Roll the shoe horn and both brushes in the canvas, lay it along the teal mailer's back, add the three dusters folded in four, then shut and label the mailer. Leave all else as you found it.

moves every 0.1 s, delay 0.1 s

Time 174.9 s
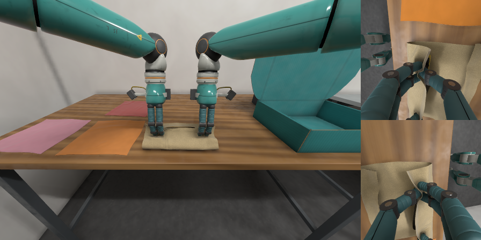C528 R518557330500599483500483401000t500494646i512502647m488503647e566487285 L480555332500599483501517599000t500504646i512496647m488498647e434479287 E500528

hold
R500501501t500523486i500482490m500483491 L500500502t500476486i500519490m500517491
R500501503501500500500t500509493i500496495m500496496 L499501503501499500500t500491493i500505495m500503496
R500501504502500500500t500488498i500516499m500515499 L500501504503499500500t500513499i500486499m500484500
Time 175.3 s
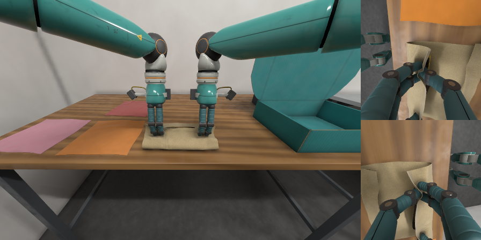C528 R518557330500599484500484401000t500494646i512502647m488503647e566487285 L480555333500599483500517599000t500504646i512496647m488498647e434479287 E500528

R500501505503500500500t500480500i500525500m500520500 L500501505504500500500t500522499i500483499m500476500
R500501507504500500500t500475501i500527500m500523500 L500501507504500500500t500525501i500477500m500474501
R500500508505500499500t500483501i500517500m500517501 L500501507505500500500t500518501
R500500508505500499500t500493500i500507500m500509500 L500500507505500500500t500508500i500491500m500493500
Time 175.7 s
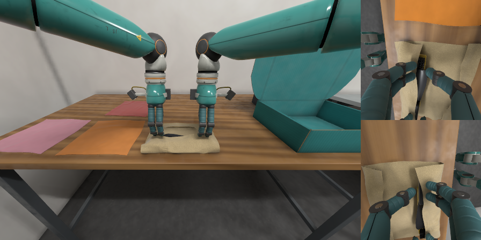C528 R518557333500599489500489401032t500474645i512524646m488522646e566487285 L480556335500599489500511599031t500525645i512478646m488476646e433479287 E500528

R500499508505500500500m500503500 L500499508505500500500t500502500
R500500508505500500500e504495501 L500500508505500500500
R500500508505500500500e504495501 L500500508505500500500
R500499507505500500500e504498500 L500500507505500500500
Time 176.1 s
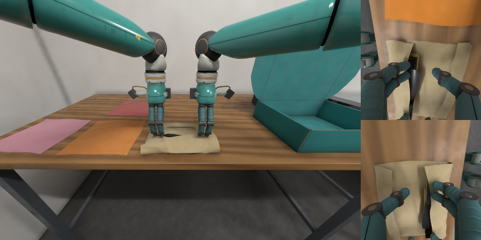C528 R518557336500600495500495400041t500470645i512528647m488528646e567486285 L480555338500600496500504600040t500529645i512472646m488472646e433478287 E500528

R500499506506500500500i500499500e504499499 L500498506505500500500
R500500505505500500500 L500500505505500500500
R500501505505500500500 L500501505505500500500
R500501505504500500500 L500501505505500500500
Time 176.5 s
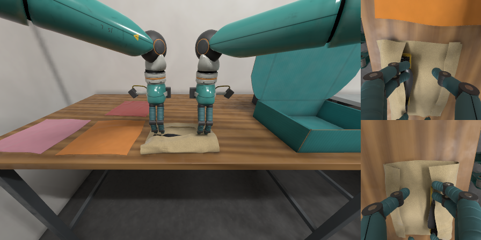C528 R518557339500600503500503400040t500470645i512528647m488528646e568485285 L480555341500600504500496600040t500529645i512472646m488472646e431477287 E500528

R500500504504500500500 L500500504504500500500
R500499502503500500500 L500500502503500500500
R501500501502500500500 L500500501
L500500501501500500500
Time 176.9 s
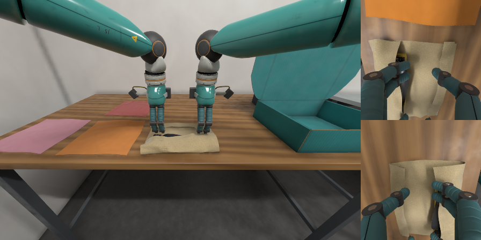C528 R518557341500600509500509400040t500470645i512528647m488528646e570485285 L480555343500600510500490600040t500529645i512472646m488472646e430476286 E500528

L500500501
hold
hold
B501500500
B510500500
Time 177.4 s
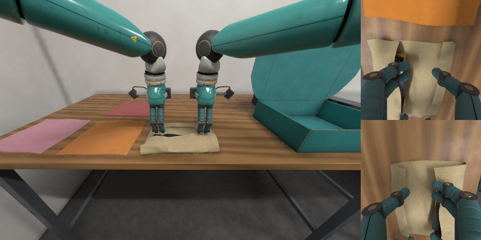C528 R518557341500600510500510400040t500470645i512528647m488528646e570485285 L480555343500599510500490599040t500529645i512472646m488472646e430476287 E500528

B524501501
B537501501
B541501501
B535501501
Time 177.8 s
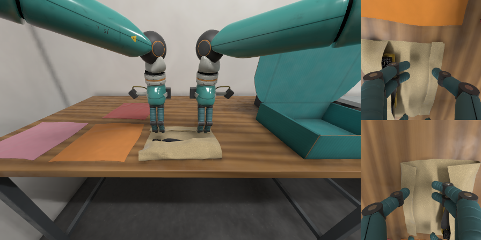C527 R524556346501599510499510401040t500471645i512528647m488528646e575484291 L486554349500599511501489599040t500529645i512472646m488472646e435475295 E500528

B519500500
hold
hold
R500499498
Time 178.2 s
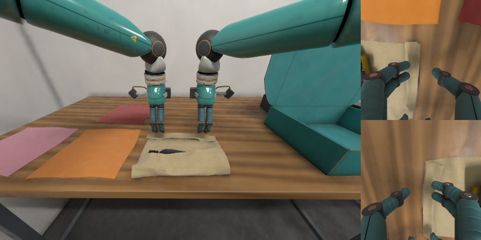C528 R517560339500600510500510400040t500471645i512528647m488528646e569488282 L479558341500599510500490599040t500529645i512472646m488472646e429479283 E500528

hold
hold
hold
hold
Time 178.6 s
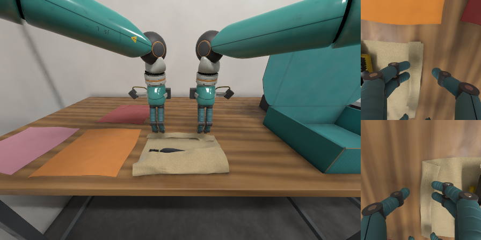C529 R519554345500600510500510400040t500471645i512528647m488528646e571482288 L481552347500599510500490599040t500529645i512472646m488472646e430473290 E500528

hold
hold
hold
R500500499 L500500499
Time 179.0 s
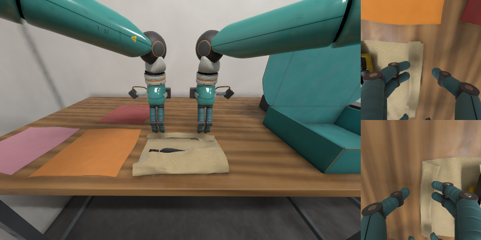C529 R519554345500600510500510400040t500471645i512528647m488528646e571482288 L481552347500599510500490599040t500529645i512472646m488472646e430473290 E500528

R500499497 L500499497 B502500500
R500500494 L500499494 B505500500
R500501493 L500500493 B508500500
R500501491 L500501491 B510500500
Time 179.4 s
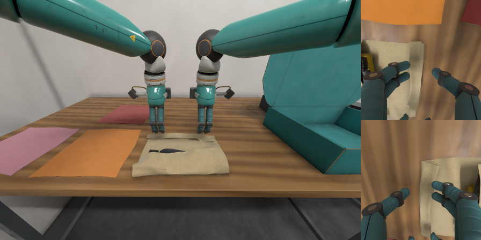C529 R519553344500599510500510401040t500471645i512528647m488528646e572482289 L481552346500599511500489599040t500529645i512472646m488472646e429472291 E500528

R500500489 L499501489 B512499501
R500500487 L499500487 B513499501
R500501486 L500500486 B514500500
R500500486 L500500486 B515500500
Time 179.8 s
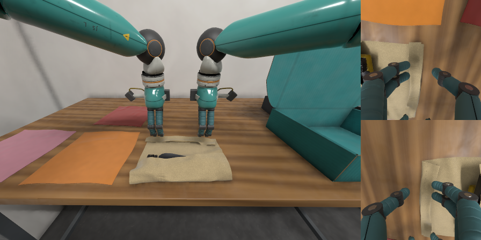C528 R517556339500599510501510401040t500471645i512528647m488528646e575484288 L480554341500599511499489599040t500529645i512472646m488472646e425473289 E500528

R499500486 L499500486 B515500500
R499500486 L499500486 B514500501
R500500486 L500500486 B513499501
R500500487 L500500487 B513499500
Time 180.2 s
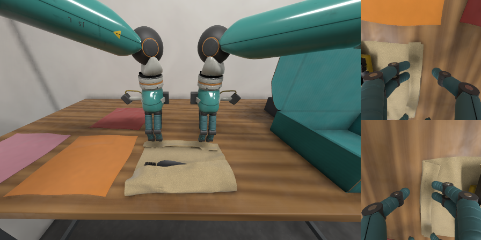C527 R516552331500600510501510400040t500471645i512528647m488528646e578481287 L478551333500599511499489599040t500529645i512472646m488472646e419468288 E500528

R500501490 L500500489 B511500500
R500500492 L500500491 B509500500
R499499493 L499500493 B506500500
R500499496 L500500496 B504500500
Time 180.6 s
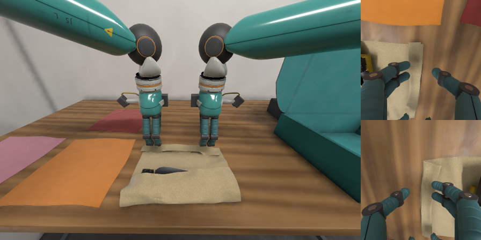C529 R519555324500600510502510400040t500471645i512528647m488528646e583483283 L481553325500599510498490599040t500529645i512472646m488472646e421470283 E500528

L500500498
R500500500 L500500499
hold
hold
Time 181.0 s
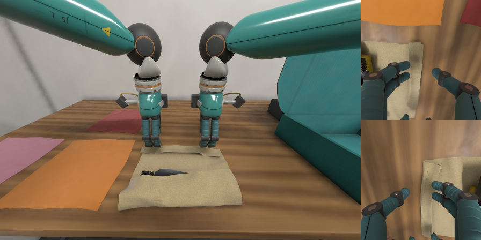C528 R521556322500600510500510400040t500471645i512528647m488528646e584485281 L483555324500599510500490599040t500529645i512472646m488472646e421471285 E500528

hold
R500500500
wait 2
R500500496498500500500 L500500496498500500500
R501500491497500500500 L501500493496500500500
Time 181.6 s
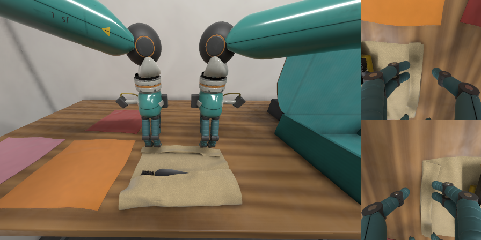C528 R521556322500600509500509400040t500471645i512528647m488528646e584485281 L483555324500600509500491600040t500529645i512472646m488472646e421471285 E500528

R501501487495500500500 L501501490495500500500
R501502484493500500500 L502501488494500500500
R501502485492500500500 L502502488492500500500
R501502488492500500500 L501502490492501500500
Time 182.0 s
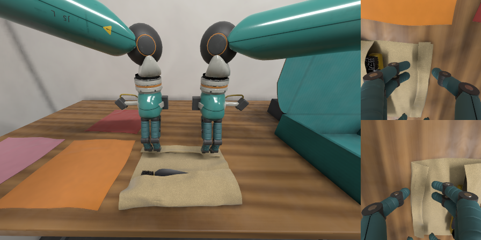C528 R521557315500600499500499400040t500471645i512528647m488528646e585486280 L484555319500600500500500600040t500529645i512472646m488472646e422473285 E500528

R500504490493500500500 L501503492492501500500
R500506492493500500500 L501504494493500500500
R500507496493501500500 L500507497494500500500
R500508499495501500500 L500508499494500500500
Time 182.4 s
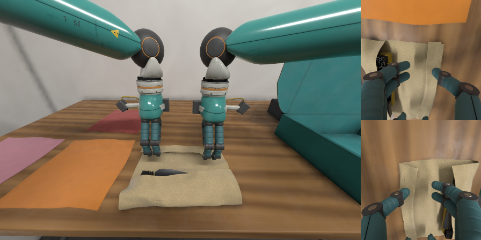C528 R521559312500599488499488401040t500471645i512528647m488528646e584488281 L484557316500599489501511599040t500529645i512472646m488472646e424475285 E500528

R500511500497500500500 L500510499
R500511500 L500511500
R500507500 L500508500
hold
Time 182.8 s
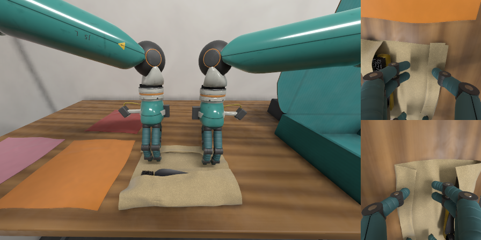C528 R521563311500599486499486401040t500471645i512528647m488528646e582490280 L484561316500599486501514599040t500529645i512472646m488472646e425478285 E500528

hold
R501501500
R501502501501500500500 L500501501500500501500
R501501502 L500501503
R501500504 L500500504
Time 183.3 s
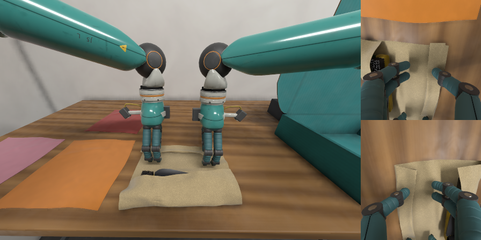C528 R522564312500599487499487401040t500471645i512528647m488528646e582491280 L484562316499599486501514599040t500529645i512472646m488472646e426478285 E500528

R500500505 L500500505
R499500505 L500500506
R500500505 L500500505
R500500505 L500500505
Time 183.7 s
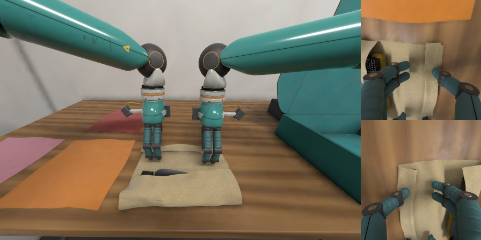C528 R522564314500599487499487401040t500471645i512528647m488528646e581491281 L484562319499599486501514599040t500529645i512472646m488472646e428479285 E500528

R500500505 L500500505
R500500504 L500500504
R500500503 L500500503
R500500503 L500500503
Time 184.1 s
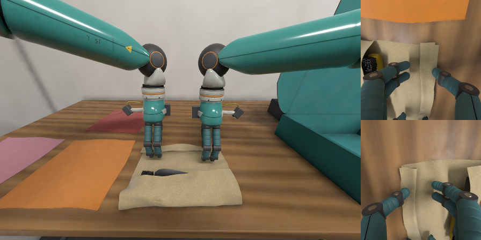C528 R522564316500599487499487401040t500471645i512528647m488528646e580491281 L484562320499599486501514599040t500529645i512472646m488472646e428479286 E500528

hold
hold
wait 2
L500498499
L500497498
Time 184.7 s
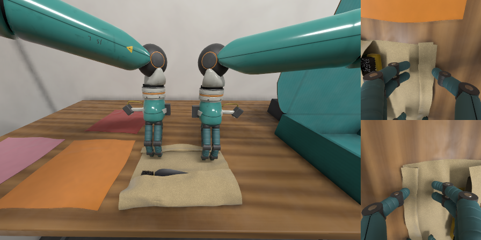C528 R522564316500599487499487401040t500471645i512528647m488528646e580491281 L484561321499599486501514599040t500529645i512472646m488472646e429479286 E500528

L500496497
L500496496
L500497496500500499500
L501499496
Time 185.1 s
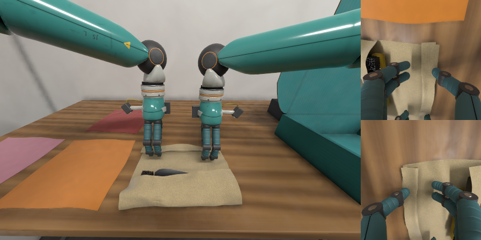C528 R522564316500599487499487401040t500471645i512528647m488528646e580491281 L484560319500599486501514599040t500529645i512472646m488472646e427478286 E500528

L500500495
L500501494
L500502494
L500503496
